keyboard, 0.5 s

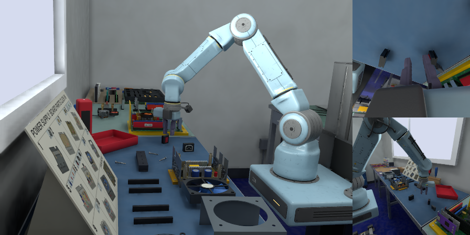R -1 347 1322, 0 100 -1, -83 0 55, 22. Base. Camera 411, 1 21 98, 100 -6 0

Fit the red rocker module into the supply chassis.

> a13 f4 w45 e7 l1
